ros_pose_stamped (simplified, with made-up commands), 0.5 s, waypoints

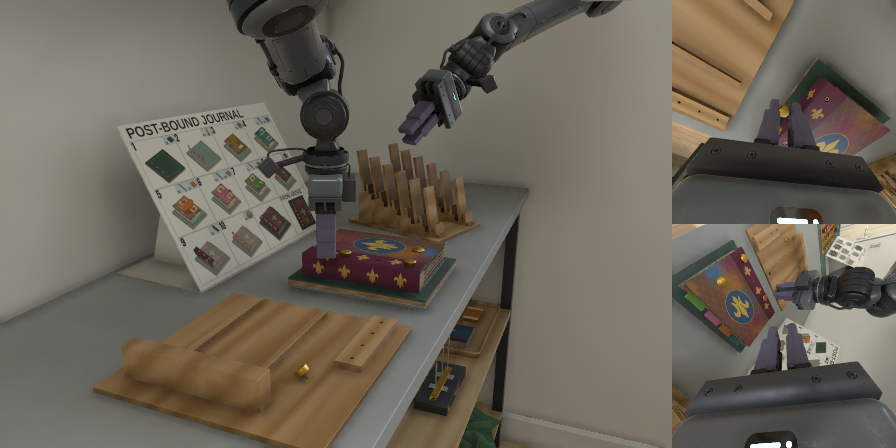R 337 -145 1061, 30 79 -54, 16 52 84, 13. L 404 61 906, 0 0 -100, 39 -92 0, 17. Base. Camera 23 872 1220, 39 -87 -29, -91 -41 -1
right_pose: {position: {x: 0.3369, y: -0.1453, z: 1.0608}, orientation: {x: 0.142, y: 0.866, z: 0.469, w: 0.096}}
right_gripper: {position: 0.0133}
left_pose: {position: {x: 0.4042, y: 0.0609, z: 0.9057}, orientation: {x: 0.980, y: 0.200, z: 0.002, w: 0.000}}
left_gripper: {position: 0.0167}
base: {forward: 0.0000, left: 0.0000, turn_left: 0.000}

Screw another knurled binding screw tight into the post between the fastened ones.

right_pose: {position: {x: 0.3372, y: -0.1453, z: 1.0610}, orientation: {x: 0.142, y: 0.866, z: 0.469, w: 0.096}}
left_pose: {position: {x: 0.3660, y: 0.0335, z: 0.9251}, orientation: {x: 0.785, y: 0.620, z: 0.002, w: 0.001}}
left_gripper: {position: 0.0105}
base: {forward: -0.0001, left: -0.0001, turn_left: 0.000}
